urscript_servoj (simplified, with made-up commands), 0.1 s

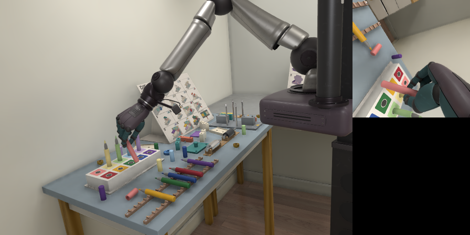R joints -22 52 35 95 30 -2 -112, 443 480 133, 49 13 -86, -27 96 0, 5, tips 16 33 124, 16 59 125, 7 45 63, -10 43 55, -22 42 51. Torso joints 735. Base. Camera -356 853 420, 78 -58 -25, -61 -78 -11
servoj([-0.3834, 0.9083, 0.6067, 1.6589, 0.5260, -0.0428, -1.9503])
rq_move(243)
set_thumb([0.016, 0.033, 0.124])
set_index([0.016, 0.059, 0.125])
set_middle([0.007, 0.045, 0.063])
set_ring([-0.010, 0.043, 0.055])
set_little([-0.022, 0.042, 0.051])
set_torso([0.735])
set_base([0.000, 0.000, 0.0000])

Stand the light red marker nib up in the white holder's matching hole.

servoj([-0.4550, 0.9998, 0.6470, 1.5868, 0.4513, -0.2724, -2.0048])
rq_move(255)
set_thumb([0.017, 0.044, 0.121])
set_index([0.018, 0.048, 0.121])
set_little([-0.021, 0.042, 0.051])
